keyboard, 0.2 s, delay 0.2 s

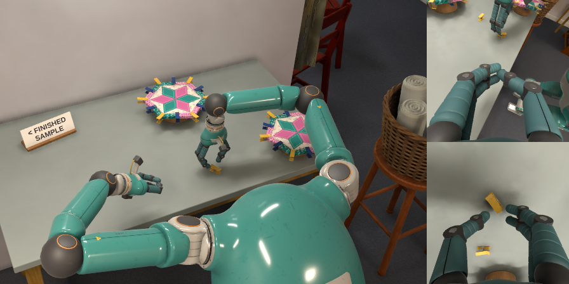R 62 1342 1400, 0 100 0, -90 0 -44, 27, tips 0 -23 146, 12 22 146, -12 21 146. L -108 1261 1205, 55 59 59, 78 -13 -61, 0, tips 0 6 145, 12 -3 146, -12 -3 146. Base. Camera 2182, 3 67 74, 100 -5 0

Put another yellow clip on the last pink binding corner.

R> f5
